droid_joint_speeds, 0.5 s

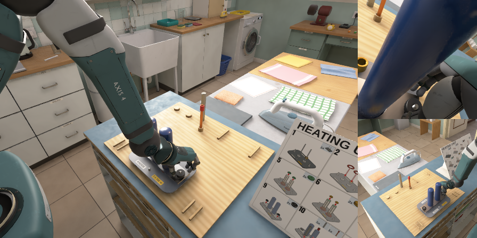R joints 13 33 134 -24 10, 505 -83 57, 4 10 -99, 93 -36 0, 37, tips 11 18 125, 23 70 125, 6 70 125. Torso joints 709. Base. Camera 204 -392 592, 55 58 -60, 72 -69 -2

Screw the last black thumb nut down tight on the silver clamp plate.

[0.04, -0.03, 0.07, -0.04, 0.00, 0.66, 0.002, 0.000, -0.002, 0.000, 0.000, 0.000, 0.000, 0.000, 0.000, 0.000, 0.000, 0.000, 0.000]
